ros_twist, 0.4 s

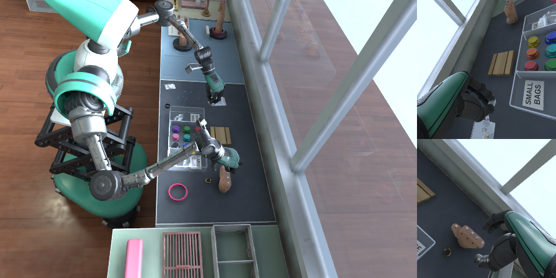R 580 -341 927, 0 1 -100, 97 26 0, 54, tips 15 12 124, 24 81 125, 7 81 125, -10 40 66, -21 39 60. L 550 83 846, 2 0 -100, -70 71 -1, 1, tips 15 -36 125, 24 -51 125, 7 -52 126, -10 -40 65, -21 -39 58. Base. Camera 398 -930 1827, 11 62 -78, 99 0 14

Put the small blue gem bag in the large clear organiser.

right_twist: {linear: {x: 0.000, y: 0.000, z: 0.000}, angular: {x: 0.00, y: 0.00, z: 0.00}}
right_gripper: {position: 0.054}
right_thumb: {thumb_x: 0.000, thumb_y: 0.000, thumb_z: 0.000}
right_index: {index_x: 0.000, index_y: 0.000, index_z: 0.000}
right_middle: {middle_x: 0.000, middle_y: 0.000, middle_z: 0.000}
right_ring: {ring_x: 0.000, ring_y: 0.000, ring_z: 0.000}
right_little: {little_x: 0.000, little_y: 0.000, little_z: 0.000}
left_twist: {linear: {x: -0.168, y: -0.105, z: -0.042}, angular: {x: 0.01, y: 0.01, z: 0.12}}
left_gripper: {position: 0.000}
left_thumb: {thumb_x: 0.000, thumb_y: 0.000, thumb_z: 0.000}
left_index: {index_x: 0.000, index_y: 0.000, index_z: 0.000}
left_middle: {middle_x: 0.000, middle_y: 0.000, middle_z: 0.000}
left_ring: {ring_x: 0.000, ring_y: 0.000, ring_z: 0.000}
left_little: {little_x: 0.000, little_y: 0.000, little_z: 0.000}
cmd_vel: {linear: {x: 0.000, y: 0.000}, angular: {z: 0.000}}
